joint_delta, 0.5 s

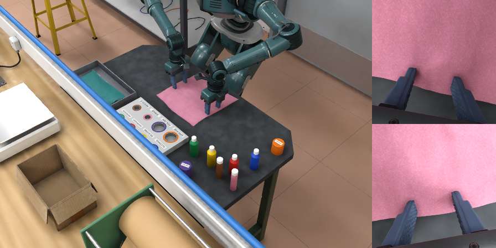R joints 91 -15 -107 63 -79 71 -14, 430 162 14, -1 8 -100, 100 1 -1, 50. L joints 105 69 -122 99 -83 69 -64, 434 379 15, -1 -9 -100, -100 0 1, 50. Torso joints 321. Base. Camera 1345 1301 1212, -45 -55 -71, -76 65 -1

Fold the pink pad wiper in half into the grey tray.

R499500499500499498501492 L500500500501499499500492 B500500500
